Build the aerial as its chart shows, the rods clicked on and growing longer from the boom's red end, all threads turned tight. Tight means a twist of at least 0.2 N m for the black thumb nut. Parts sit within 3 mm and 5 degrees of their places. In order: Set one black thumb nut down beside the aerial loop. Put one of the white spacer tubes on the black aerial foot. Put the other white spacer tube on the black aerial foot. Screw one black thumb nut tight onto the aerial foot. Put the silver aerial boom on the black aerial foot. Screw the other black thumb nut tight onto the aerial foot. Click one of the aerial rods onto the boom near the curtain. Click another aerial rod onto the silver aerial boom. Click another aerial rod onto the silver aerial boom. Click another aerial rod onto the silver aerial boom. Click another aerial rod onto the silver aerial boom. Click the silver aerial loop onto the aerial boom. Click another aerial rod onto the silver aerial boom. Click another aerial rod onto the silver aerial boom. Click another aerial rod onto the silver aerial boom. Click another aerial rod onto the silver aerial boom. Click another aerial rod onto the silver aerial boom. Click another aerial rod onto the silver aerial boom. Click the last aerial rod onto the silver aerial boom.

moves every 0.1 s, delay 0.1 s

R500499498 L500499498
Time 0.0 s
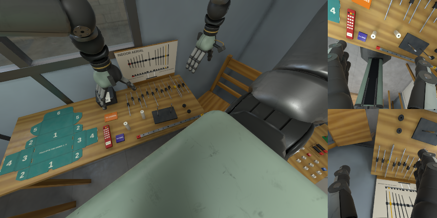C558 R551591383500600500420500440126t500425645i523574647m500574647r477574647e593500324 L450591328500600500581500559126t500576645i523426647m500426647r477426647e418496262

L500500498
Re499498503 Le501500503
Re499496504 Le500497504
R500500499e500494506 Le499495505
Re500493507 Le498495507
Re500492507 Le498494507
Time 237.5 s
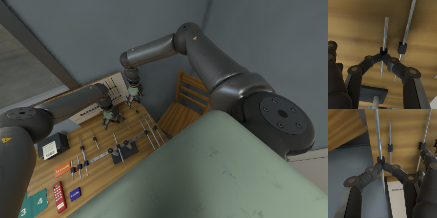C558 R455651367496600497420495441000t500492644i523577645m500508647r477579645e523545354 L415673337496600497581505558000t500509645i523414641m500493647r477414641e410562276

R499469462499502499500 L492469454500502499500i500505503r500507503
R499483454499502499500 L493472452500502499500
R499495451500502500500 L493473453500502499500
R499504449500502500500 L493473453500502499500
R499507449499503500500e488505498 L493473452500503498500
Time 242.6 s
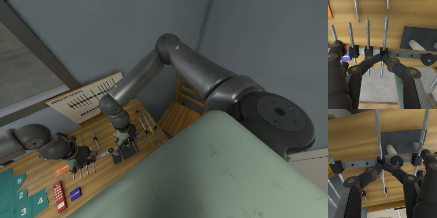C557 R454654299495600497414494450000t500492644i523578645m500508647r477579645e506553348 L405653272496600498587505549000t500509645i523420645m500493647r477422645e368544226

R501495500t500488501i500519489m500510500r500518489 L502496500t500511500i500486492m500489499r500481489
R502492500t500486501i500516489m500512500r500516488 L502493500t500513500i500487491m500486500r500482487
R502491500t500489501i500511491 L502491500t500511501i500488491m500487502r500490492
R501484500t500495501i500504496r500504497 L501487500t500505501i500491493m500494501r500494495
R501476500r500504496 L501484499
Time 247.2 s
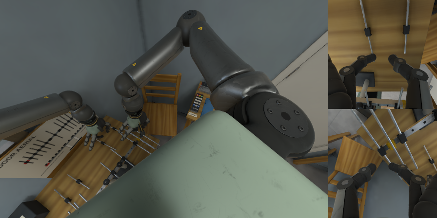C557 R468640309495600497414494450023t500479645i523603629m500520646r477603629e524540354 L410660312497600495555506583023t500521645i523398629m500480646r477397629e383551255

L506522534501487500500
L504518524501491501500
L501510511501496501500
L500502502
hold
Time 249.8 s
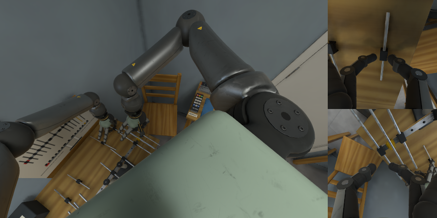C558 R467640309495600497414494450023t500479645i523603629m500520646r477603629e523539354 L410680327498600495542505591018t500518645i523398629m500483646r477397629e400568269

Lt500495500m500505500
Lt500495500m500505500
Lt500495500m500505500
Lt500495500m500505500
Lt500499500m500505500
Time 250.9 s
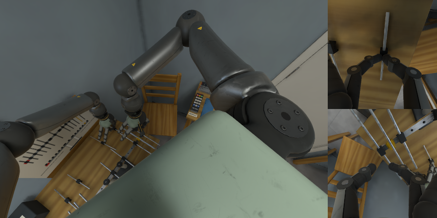C557 R467640309495600497414494450023t500479645i523603629m500520646r477603629e523539354 L410679327498600495542505591000t500509644i523400632m500493647r477401632e401568269

Li500506505r500506505
L500499499i500507505r500507505
L500493499m500528483r500507504
L500485499r500507504
L500475498i500504502r500507504
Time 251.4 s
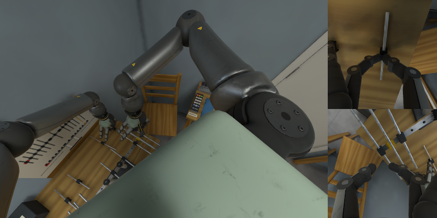C558 R467640309495600497414494450023t500479645i523603629m500520646r477603629e523539354 L410678327498600495542505591000t500508645i523411640m500492647r477411639e399566269

L500467498i500504503r500507504
L500461499i500505503r500507504
L500460499
L500465499i500499499r500504502
L500474499i500500499
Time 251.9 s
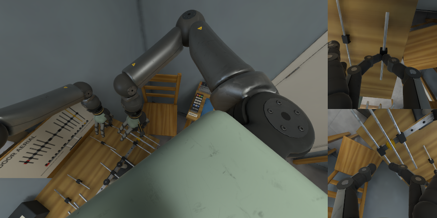C558 R467640309495600497414494450023t500479645i523603629m500520646r477603629e523539354 L410661327498600496542505591000t500508645i523416643m500492647r477419644e395556267

L501486499i500501500
Li500503502
Li500505502r500501500
hold
Li500502501 B500500501
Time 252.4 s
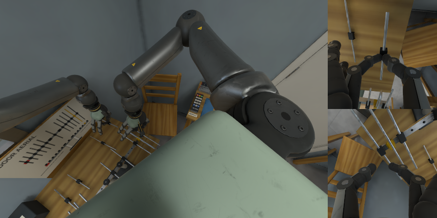C558 R467640309495600497414494450023t500479645i523603629m500520646r477603629e523539354 L410654327498600495542505591000t500508645i523418644m500492647r477422645e394552266

Li500502501 B498503508
B495508521
B491515535
B488520548
B485524559
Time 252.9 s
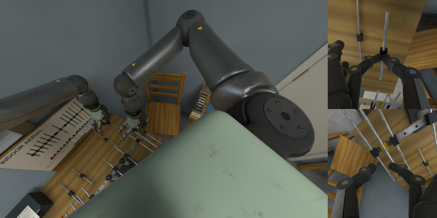C558 R467640309494600497414493450023t500479645i523603629m500520646r477603629e522539352 L409655326498600495542506591000t500508645i523422645m500492647r477423645e392552265

R499499497 B483527568
B481529572
B481528572
B481527570
B483525565
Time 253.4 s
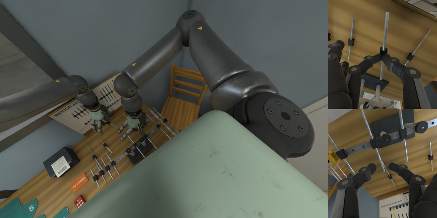C558 R468640309495600497414494450023t500479645i523603629m500520646r477603629e524539354 L410655327498600495542505591000t500508645i523423645m500492647r477423645e394552266

B486522558
B489518546
B492513532
B496507517
hold
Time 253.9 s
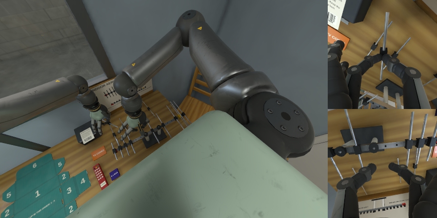C557 R468640310495600497414494450023t500479645i523603629m500520646r477603629e524540355 L410655328498600496542505591000t500508645i523423645m500492647r477423645e395552267

hold
hold
hold
hold
hold
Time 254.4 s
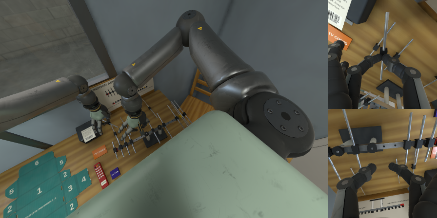C558 R467640309495600497414494450023t500479645i523603629m500520646r477603629e523539353 L410655327498600495542505591000t500508645i523423645m500492647r477423645e393552266

hold
hold
hold
R490500501 L492494493
R479501503 L482489485
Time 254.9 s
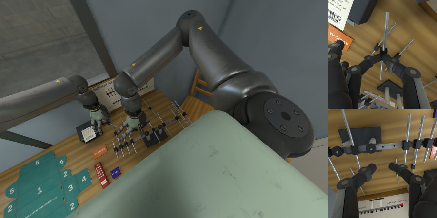C558 R467640309495600497414494450023t500479645i523603629m500520646r477603629e523539354 L410655327498600495542505591000t500508645i523423645m500492647r477423645e394552266

R468508504500499500500 L470491477
R461517506 L463496471
R459522507500499500500 L460499469
R459523508501499500500 L460499470
R460523508501499500500 L461499470
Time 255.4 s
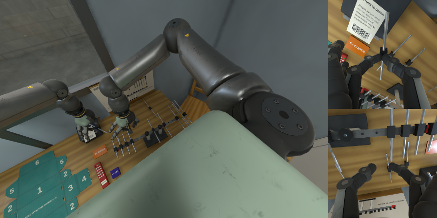C557 R448648313495600497414494449023t500479645i523603629m500520646r477603629e508546349 L392652314498600495542505591000t500508645i523423645m500492647r477423645e380548251

R460522507e466513481 L461500469
R461522507500498501500 L463502470
R460523508 L464502472
R462524508501499501500 L472505478
R465523507501499500500 L481506485
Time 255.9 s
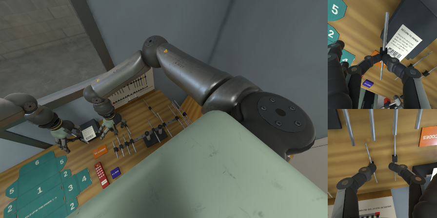C557 R426661318496600496416495446023t500479645i523603629m500520646r477603629e490555337 L371653299498600496542505591000t500508645i523423645m500492647r477423645e371548236

R473520506 L492504493
R483516505 L499500498
R493508502 L502499500
R500502500
hold
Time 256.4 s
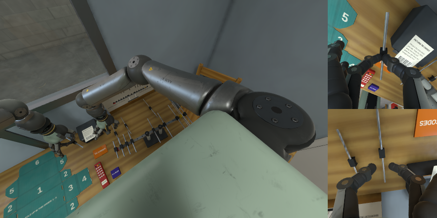C557 R415670320496600497416495446023t500479645i523603629m500520646r477603629e483561329 L368655296498600495542505591000t500508645i523423645m500492647r477423645e371548235

hold
hold
hold
R502499500
L503498500
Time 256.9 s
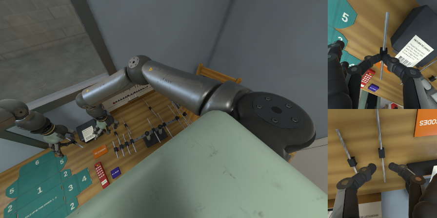C557 R415670320496600497416495446023t500479645i523603629m500520646r477603629e483561329 L368655296498600495542505591000t500508645i523423645m500492647r477423645e371548235

hold
R502499500
hold
hold
R502507496500499501500
R502515493500498501500
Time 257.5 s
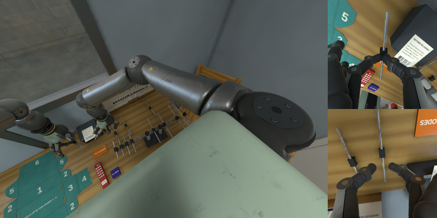C557 R415670320496600497416495446023t500479645i523603629m500520646r477603629e483561329 L368655297498600495542505591000t500508645i523423645m500492647r477423645e371548235

R502519494500498500500
R502519497
R503519498r500498502
R502519497r500496504
R502516497r500494506 L499501500
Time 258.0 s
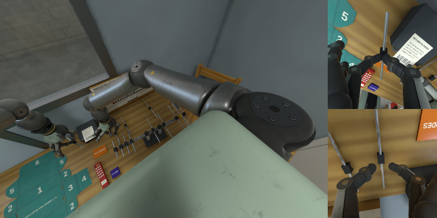C557 R414676319491599496417490445023t500479645i523603629m500520646r477610622e484566330 L367654297498600495542505591000t500508645i523423645m500492647r477423645e370549235

R502513497r500491509
Rr500489511
Rr500488512
R503509497r500487513
R503499497r500485514
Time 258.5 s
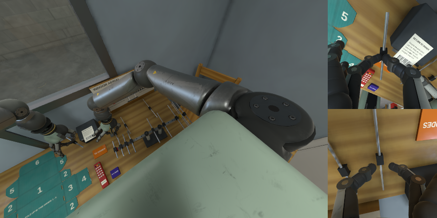C557 R414678319487599494418486445023t500479645i523603629m500520646r477611620e486567332 L367654297498600495542505591000t500508645i523423645m500492647r477423645e370549235

R503488497r500483516e481488483
R503482497503499492500r500482516
R504481498r500483514
R504487499r500487510
R503494500r500491506
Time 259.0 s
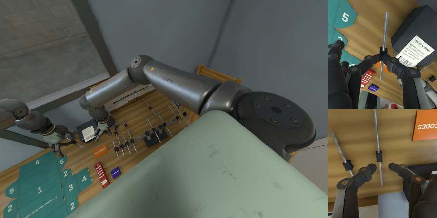C557 R416670318494600496418493444023t500479645i523603629m500520646r477594636e484560330 L368654297498600495542505591000t500508645i523423645m500492647r477423645e371548235

Rr500507495
Rr500511491
R501497499r500511492
R501486499
R501476500500498500500r500504496
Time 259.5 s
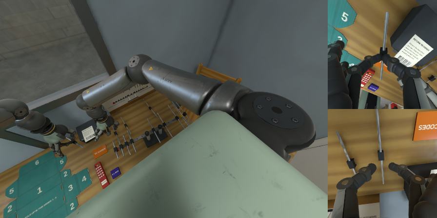C557 R415669318496600497418495444023t500479645i523603629m500520646r477599633e483560329 L368654297498600495542505591000t500508645i523423645m500492647r477423645e371548235

R502476500500488500500
R502482499500476500500
R501488500500468500500
R501491500500466500500e493484493
R501492500500466500500
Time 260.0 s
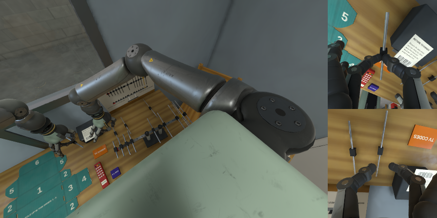C557 R415660318497600496439495421023t500479645i523603629m500520646r477603629e483552330 L368654297498600495542505591000t500508645i523423645m500492647r477423645e371548235

R502493500500466500500
R502493499500465501500
R502493500500465501500e496494496
R502493500500466500500e496501496
R501493499500466500500e495499495
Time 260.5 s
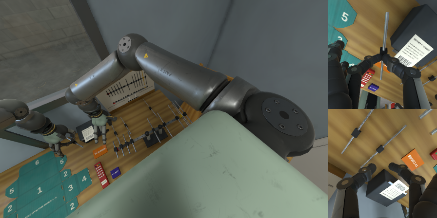C557 R416656318500600495499495400023t500479645i523603629m500520646r477603629e481544328 L368655297498600495542505591000t500508645i523423645m500492647r477423645e371548235

R501493500501465500500e495499495
R502493500501465500500e496500496
R502493499500466500500e496500496
R502493500500466500500e495497494
R502494500500465501500e497498496
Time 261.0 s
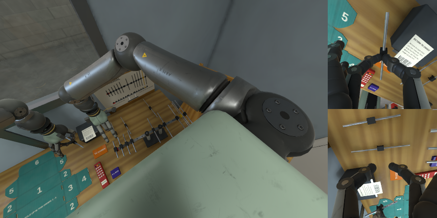C557 R416653318503600496559495419023t500479645i523603629m500520646r477603629e480543326 L368654297498600495542505591000t500508645i523423645m500492647r477423645e371548235

R502495500500465501500e497499495
R502498500500466500500e496500496
R502503499500466500500e496507496
R502506499501465500500e496510497
R502506500501465500500e496509496
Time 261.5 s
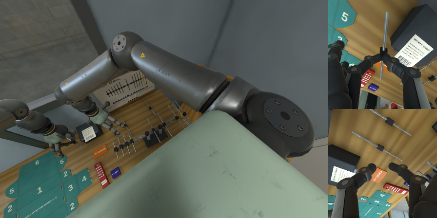C557 R416652318505600498597495478023t500479645i523603629m500520646r477603629e478543325 L368654297498600495542505591000t500508645i523423645m500492647r477423645e371548235

R501505500500465501500e497507497 Le502497503
R502505499500466500500e497508498
R502507499500466500500e497509497
R502510499500467500500e498513499
R502517500500477501500e499518498 Le501500503
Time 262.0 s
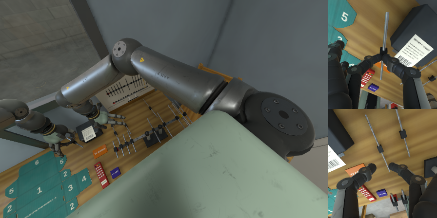C557 R416655318505600502593495535023t500479645i523603629m500520646r477603629e477546324 L368654297498600495542505591000t500508645i523423645m500492647r477423645e371547235

R502525500500488501500e497522496
R502528501500495501500e496526494
R503528500e497530494
R502515500501500500500
R502505499
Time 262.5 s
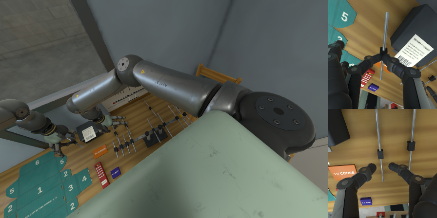C557 R416669319504600502582495557023t500479645i523603629m500520646r477603629e477558323 L368655297498600495542505591000t500508645i523423645m500492647r477423645e371548235

hold
hold
R502511500
R502524500499501500500
R502525498
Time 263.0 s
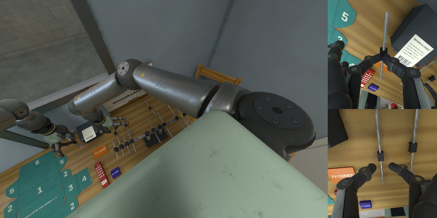C557 R416672319504600503582495556023t500479645i523603629m500520646r477603629e476560321 L368655297498600495542505591000t500508645i523423645m500492647r477423645e371548235

R501517499e499521491
R501509499e501516494
hold
hold
hold
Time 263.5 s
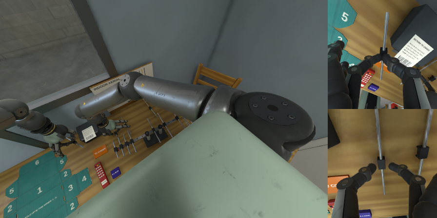C557 R416680318505600502583495556023t500479645i523603629m500520646r477603629e476569318 L368654297498600495542505591000t500508645i523423645m500492647r477423645e371548235

Rt500503499m500499500
R502499500t500506499m500496500
Rt500506500
Rm500496500
Rt500504500m500496500
Rt500505500m500496500
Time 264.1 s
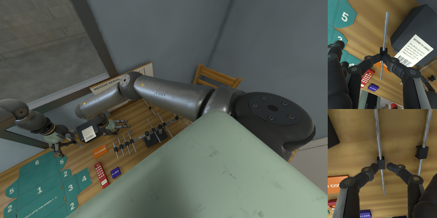C557 R416680318505600502583495556012t500485645i523603629m500515646r477603629e476568318 L368654297498600495542505591000t500508645i523423645m500492647r477423645e371548235

Rt500505500m500496500
Rt500505500m500495500
Rt500505500
Rt500505500m500495500
Rt500501500m500499500
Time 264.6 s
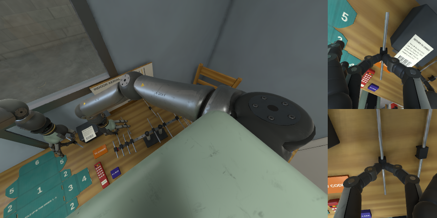C557 R416680318505600502583495556002t500491645i523603629m500510647r477603629e476568318 L368654297498600495542505591000t500508645i523423645m500492647r477423645e371548235

Rt500506497i500498502m500489495r500497503
R502498500t500512493i500496504m500479489r500495504
R502491500t500516490i500494505m500474484r500494505
R502482500i500494505r500494505
R503473500i500494505r500494505
